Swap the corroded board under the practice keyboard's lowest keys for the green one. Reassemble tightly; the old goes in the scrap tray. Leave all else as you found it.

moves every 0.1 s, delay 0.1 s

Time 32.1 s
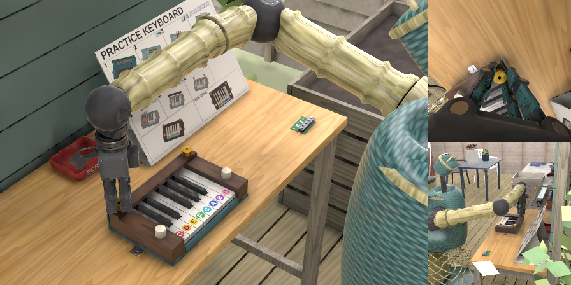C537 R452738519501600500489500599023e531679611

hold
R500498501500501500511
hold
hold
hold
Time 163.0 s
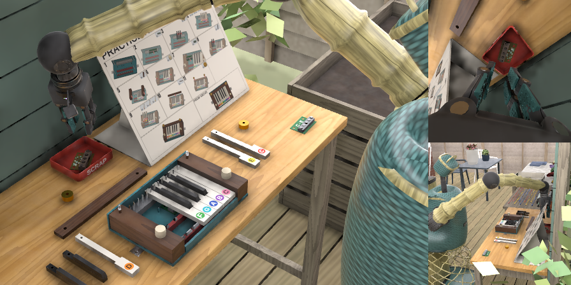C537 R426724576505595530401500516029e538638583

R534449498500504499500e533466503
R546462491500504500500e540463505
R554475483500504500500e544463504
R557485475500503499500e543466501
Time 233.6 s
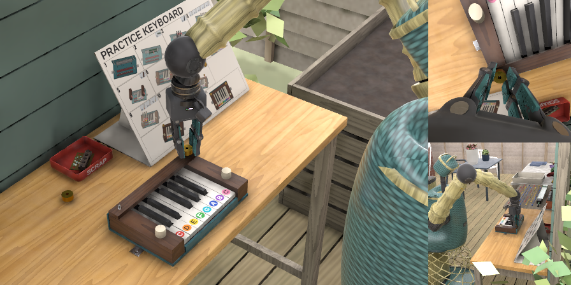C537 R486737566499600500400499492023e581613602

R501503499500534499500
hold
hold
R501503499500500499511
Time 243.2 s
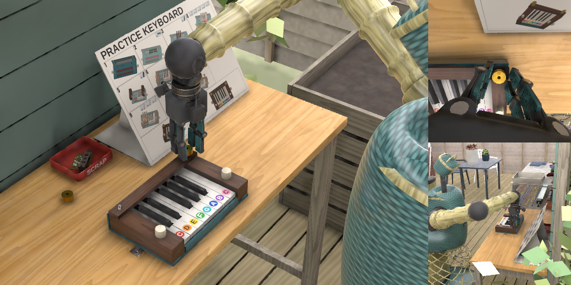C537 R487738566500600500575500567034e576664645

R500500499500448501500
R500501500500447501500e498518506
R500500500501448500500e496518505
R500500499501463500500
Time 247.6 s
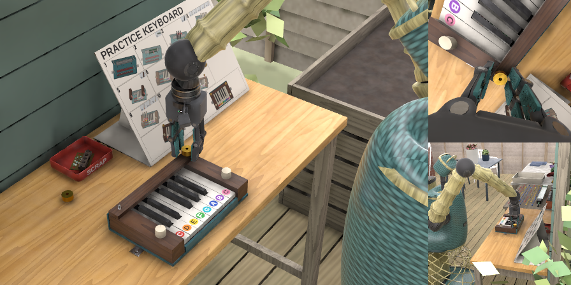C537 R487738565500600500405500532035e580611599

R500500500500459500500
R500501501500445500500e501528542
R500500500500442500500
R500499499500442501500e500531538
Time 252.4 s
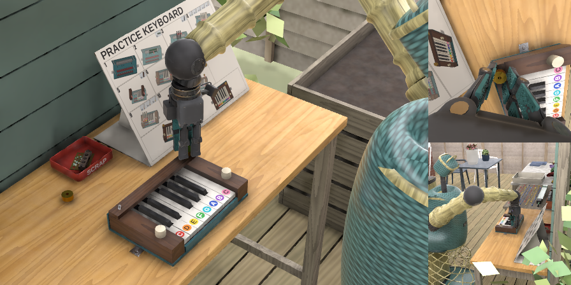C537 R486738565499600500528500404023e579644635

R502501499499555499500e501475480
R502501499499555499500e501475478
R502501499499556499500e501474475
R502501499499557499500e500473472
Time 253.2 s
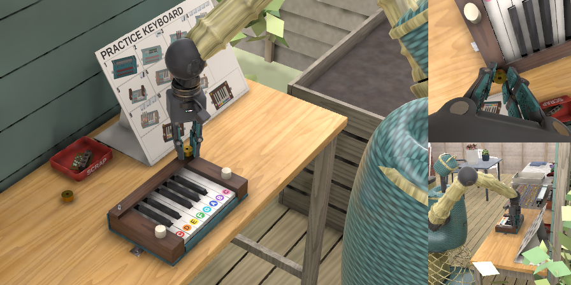C537 R486738566499600500401499485023e581620613

R501502498500541499500
R501502498500519499500
hold
hold
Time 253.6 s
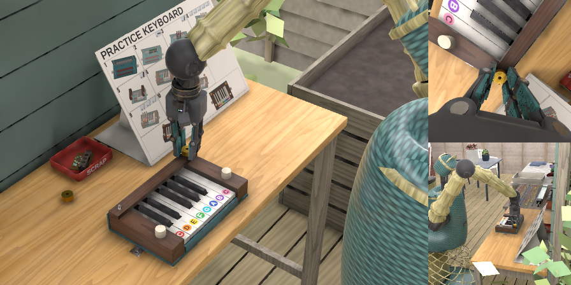C537 R487738566499600500406499533023e581612601

R501501498500499499511
hold
hold
R500500500
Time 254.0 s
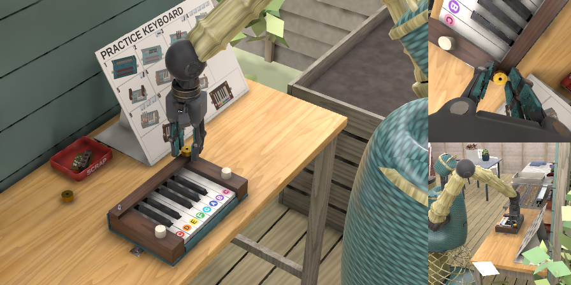C537 R487738565500600500406500533034e580612600

R500500500500492500500
R500500500500471500500e501515525
R500500500500451500500
R500501501500443500500e500530541
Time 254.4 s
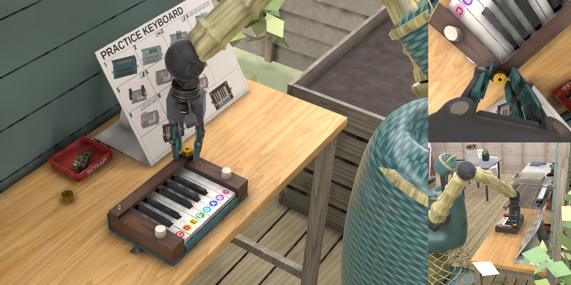C537 R487738565500600500400500493034e580617609

R500500500500442500500
R500500499500441500500e499531535
R500500500500443501500e498531532
R500500500500443501500
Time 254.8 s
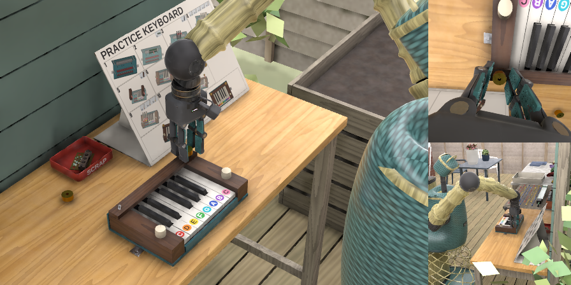C537 R487738565500600500441500419034e580631624

R500500500500445500500e497528523
R500500499501445500500e496529522
R500501500501445500500
R500500500500445500500e497525517
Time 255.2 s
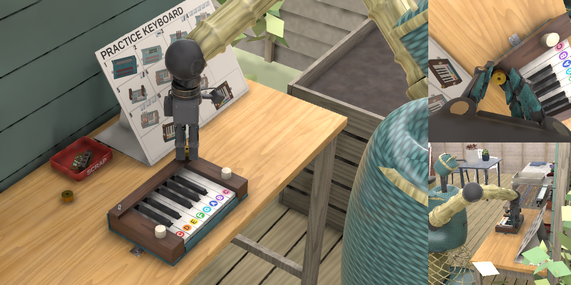C537 R487738566500600500520500402034e579642634

R500500499500445500500e497527517
R500501500500446500500
R500500500500446501500e498522513
R500499500500447501500e497523512
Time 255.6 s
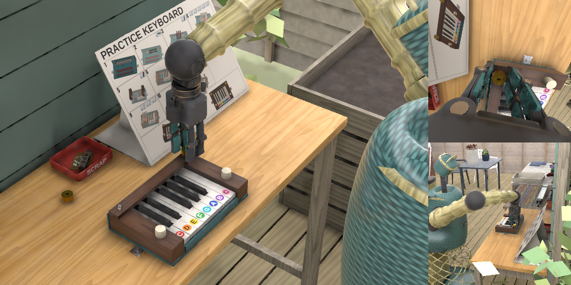C537 R487738566500600500579500439034e578650639

R500501500500447500500e496522511
R499501500501447500500e496520509
R500500499501448500500
R500500499500448500500e497519508
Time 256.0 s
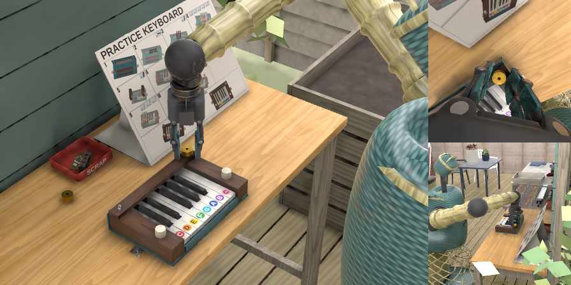C537 R487738565500600500599500514034e577659643

R500500500500448500500e497521509
R500500501500447501500
R500500500500447501500e498517506
R500500499501447500500e495519505
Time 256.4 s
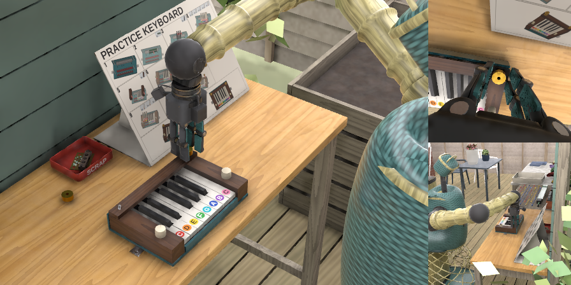C537 R487738566500600500560501580034e576667647

R499501500501447500500
R500500499500448500500e497515504
R501499499500463500500
R500500500500484500466
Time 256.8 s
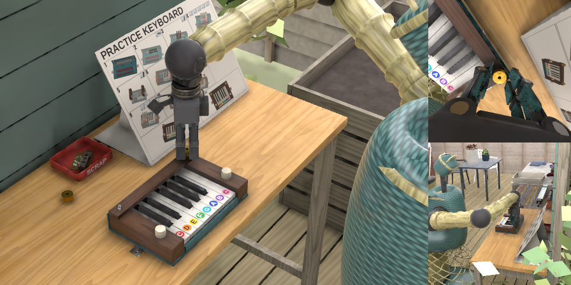C537 R487738565500600500485500599034e574675649

hold
hold
hold
hold
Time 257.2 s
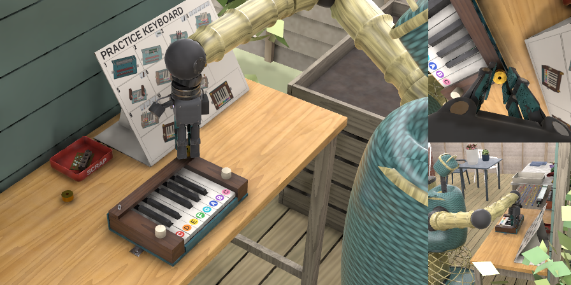C537 R487738565500600500482500598023e574675649

R500500500500516500500e501496499
R500500500500537500500e501491497
R500500500500549500500
R500500500500553500500e503484495
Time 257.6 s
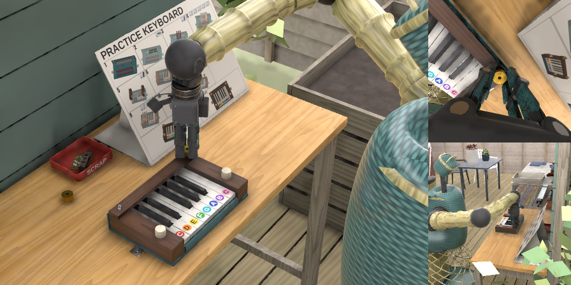C537 R487738565500600500526500597023e575671648

R500500500500554499500
R500500500499554499500e502484494
R500500500500554500500e503484495
R501500500500554500500
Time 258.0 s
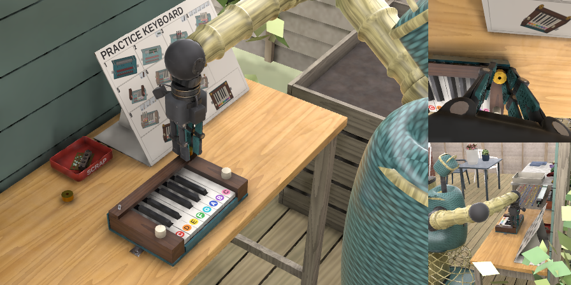C537 R487738565500600500587500549023e576664645

R501500500500553500500e504481493
R501500500500553500500
R501500500499553500500e503481491
R501501500499553499500
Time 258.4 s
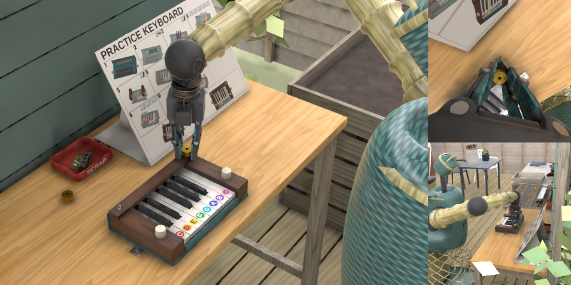C537 R486738565499600500596500472023e577656642

R501501500500553499500e503480489
R501501500500554499500
R501501500500555499500e503477486
R501501500500555499500e502477486
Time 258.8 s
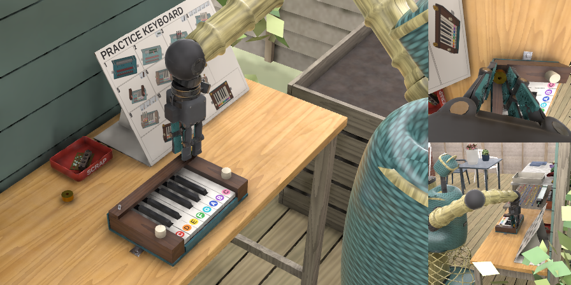C537 R486738565499600500555500417023e578649638

R501501500499556499500
R502501500499555499500e502475482
R502501499499555499500e502476481
R502501499499556499500e501474477
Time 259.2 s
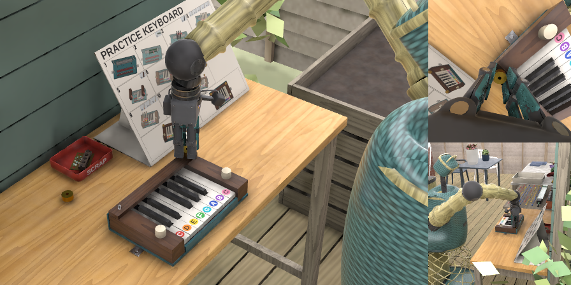C537 R486738566499600500476500403023e580638631

R502501499499557499500e501473474
R501501499499558499500e501472471
R501501499499559499500e500471468
R501501498499559499500
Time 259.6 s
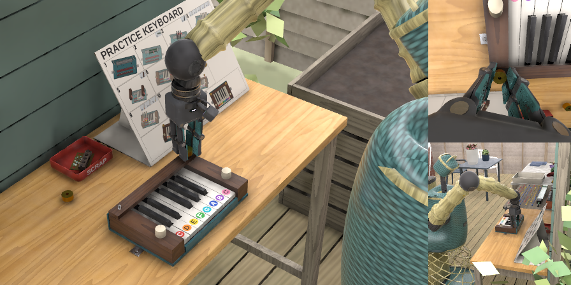C537 R486738566499600500407499463023e580623617

R501502498500559499500e499471460
R501502498500552499500
R501501499500532499500
R501501499500511500500
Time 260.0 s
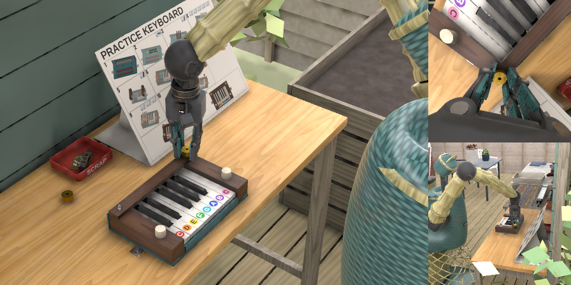C537 R486738566500600500404500530023e580614603

hold
hold
R501501499500502500513
hold
hold
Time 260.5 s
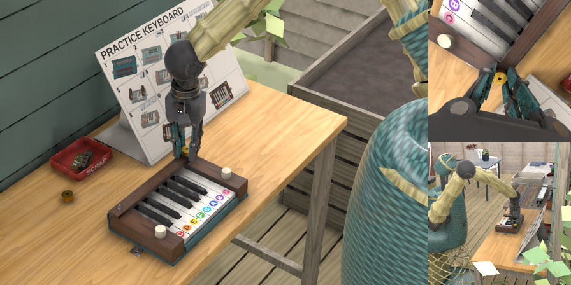C537 R486738566500600500405500531024e580613602

hold
hold
hold
R499491499500497500500
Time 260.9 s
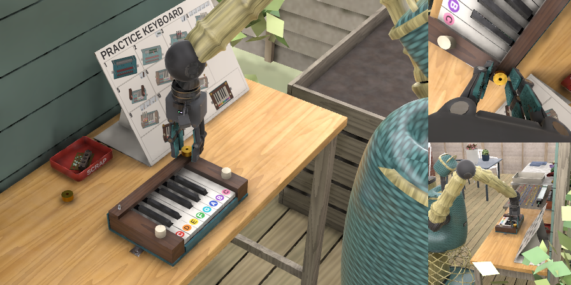C537 R487739565500600500405500532036e580613602

R497484499500490500506e506503510
R490484496500474500500e499513520
R481490494500458500500e488523526
R475495493500451500500e481529525
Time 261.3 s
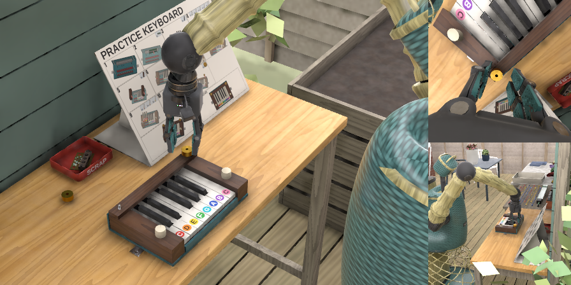C537 R484733564500600500400500506042e581615606

R474497491500449500500e478531522
R475498491500449500500e477531518
R475499492500450500500e476531515
R474501491500450500500e476531513
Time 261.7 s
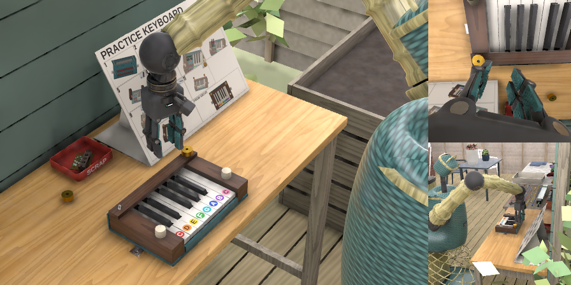C537 R473732561500600500424500436042e572628615

R475502491500450501500e476530510
R475502491500449501500e476530507
R475502491500450500500e476529504
R475502491500450500500e476529502
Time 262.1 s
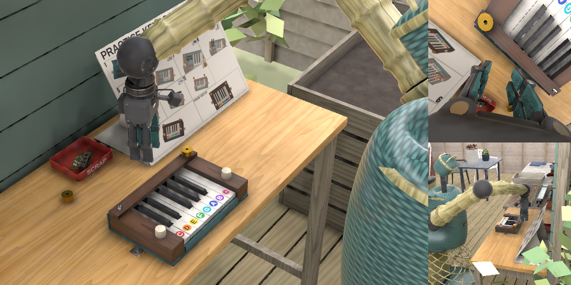C537 R461732556501600500498500400042e559644620

R474503491500449501500e476528500
R475503492500450501500e477527498
R475504491500450501500e477526496
R475504491500449501500e478526495
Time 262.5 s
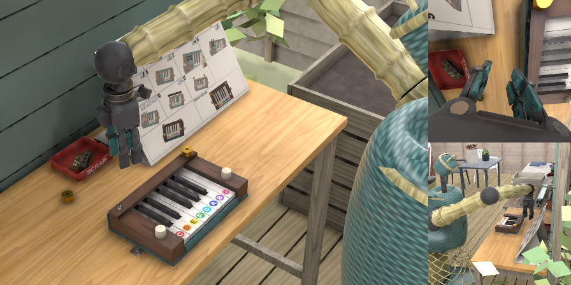C537 R450734553501600500567499426042e548656619

R475504492500450501500e478525493
R475504492500449501500e478525491
R475505491500449501500e479523489
R475506491500449500500e479523487
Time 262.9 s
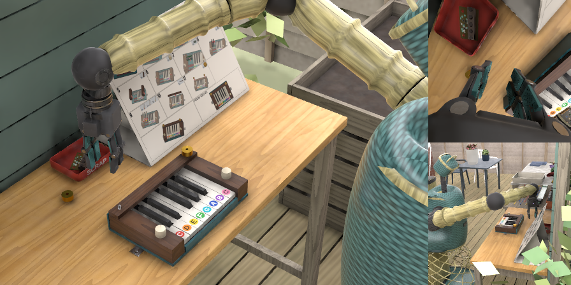C537 R440735549501600500599499483042e541664617

R475505491500450501500e480520486
R476506492500451501500e481520486
R477507491500451501500e482520485
R477509492500452501500e483519485
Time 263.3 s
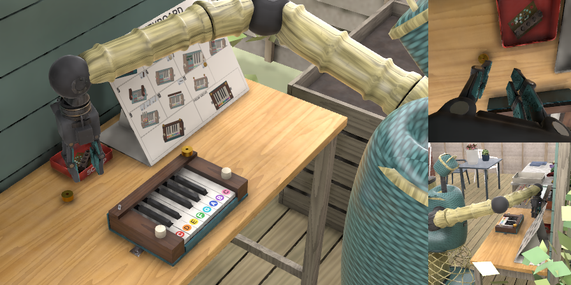C537 R430738546501600500584499554042e532674610

R478509492500453501500e484517484
R481510494500456501500e486517486
R486512495500462501500e490517491
R492509497500476501500
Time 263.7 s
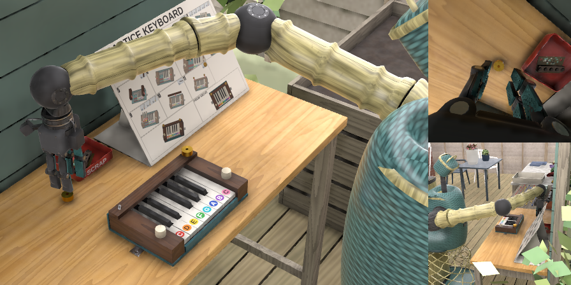C537 R420743543501600500526500597042e524684603

hold
hold
hold
hold
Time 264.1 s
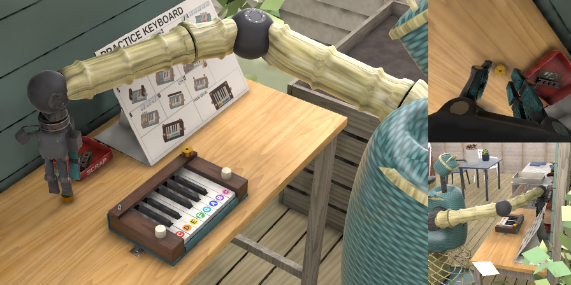C537 R420744542501600500518500598042e524685602

R500502500
R500504501
R500509501
R500514500
R500516499
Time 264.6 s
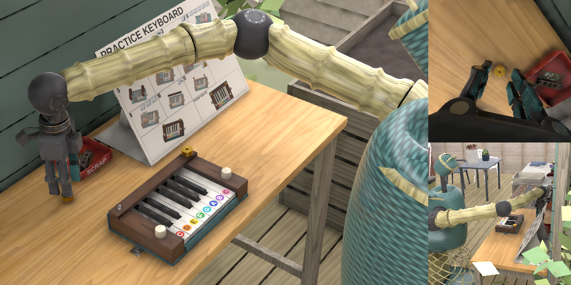C537 R420746543501600500518500598042e524685603

R500515500
R500511500
R500505500e499506501
R500501500
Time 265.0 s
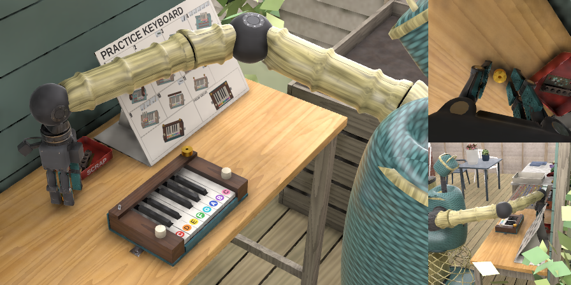C537 R420752543501600500518500598042e523688603

hold
hold
hold
R500500500500500500460
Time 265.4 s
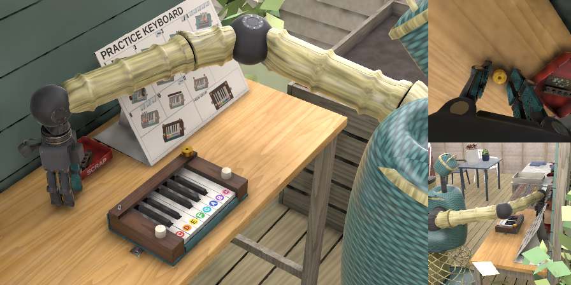C537 R419752543501600500518500598042e523689603

R500500500500500500460
R500500499500500500462
hold
hold
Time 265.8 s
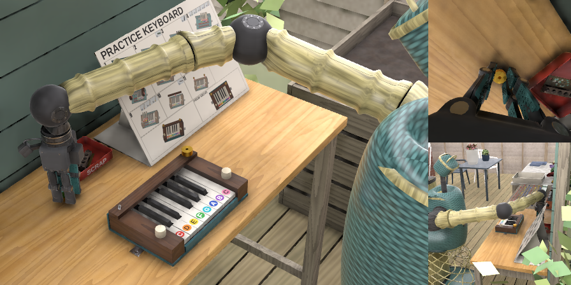C537 R419752542501600500518500598023e523689603

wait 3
R502492499500498500500
R505484497500496500500
R514477490500491500500
R524474483500486500500e508487508
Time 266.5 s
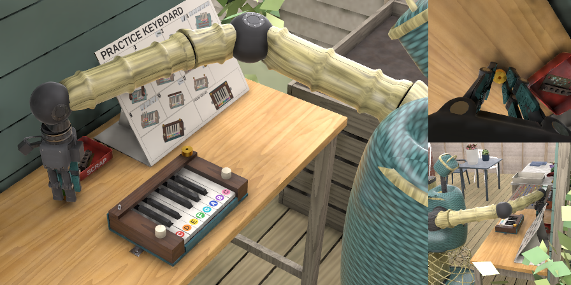C537 R421748541501600500514500599023e525685604

R533472477500482500500e510485510
R539472473500480500500e511484510
R542474470500479500500e510486509
R541478471500479499500e508488506
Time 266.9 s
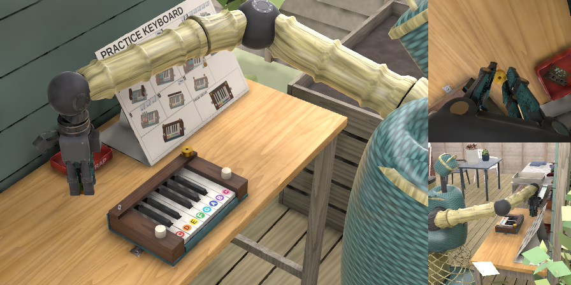C537 R433738533500600500490500600023e528680608

R536484474500482499500e506490504
R531491478500485499500e504495503
R521500485499489499500
R512506491499493499500
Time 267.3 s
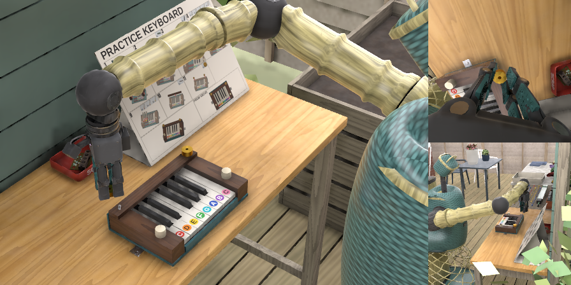C537 R449731522499600501464499593023e532676610

R505506495
R502502498500499500500
hold
hold
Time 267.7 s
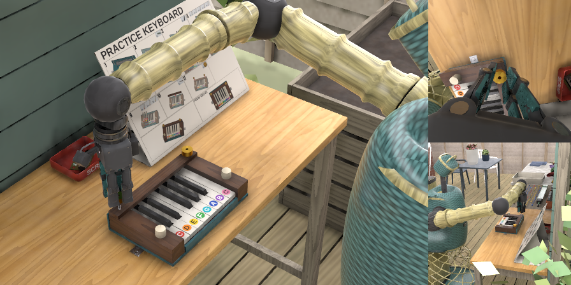C537 R452733519500600500458500591023e532676611

R500501499
R500502499
R500504499
R500507500
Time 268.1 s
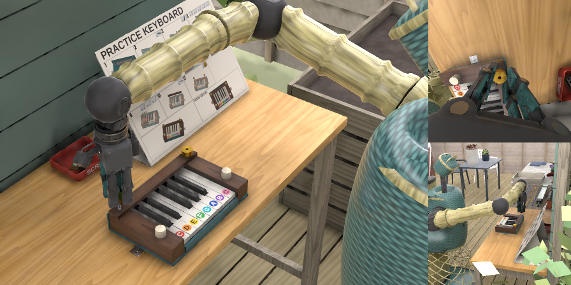C537 R452733519500600500458500591023e532677611

R500508500
R500508500
R501506499
R500504500
